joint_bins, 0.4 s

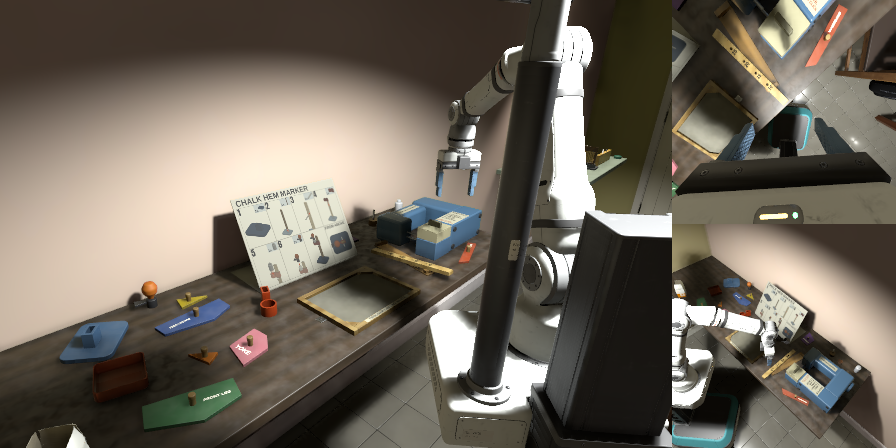R joints -13 14 104 0 62 2, 523 109 279, 0 0 -100, 19 -98 0, 86. Torso joints 549. Base. Camera -664 365 618, 93 7 -36, 8 -100 1

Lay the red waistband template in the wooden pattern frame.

148 167 109 127 107 65 168 128 128 128 128
